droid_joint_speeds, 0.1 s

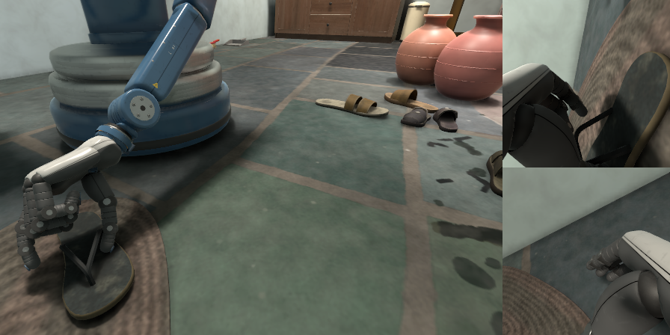R joints -37 21 0 107 -30 -32 147, 453 -427 198, 77 32 -55, 17 -93 -32, 136, tips 21 -16 175, 30 149 177, 6 149 178, -18 150 173, -40 147 146. L joints 21 -5 -58 40 -10 5 -19, 648 -218 48, 65 -10 -75, -8 98 -20, 55, tips 22 -15 177, 22 -120 178, 9 -62 105, -14 -57 94, -30 -56 84. Torso joints 13. Camera 1064 -73 398, -77 37 -52, 43 90 -1

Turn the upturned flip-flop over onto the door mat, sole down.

[0.00, 0.00, 0.00, 0.00, 0.00, 0.00, 0.00, 0.00, 0.000, 0.000, 0.000, 0.000, 0.000, 0.000, 0.000, 0.000, 0.000, 0.000, 0.000, 0.000, 0.000, 0.000, 0.000, 0.01, 0.02, -0.06, 0.04, 0.22, -0.03, -0.16, 0.61, 0.000, 0.000, 0.000, 0.000, 0.000, 0.000, 0.000, 0.000, 0.000, 0.000, 0.000, 0.000, 0.000, 0.000, 0.000, 0.001]
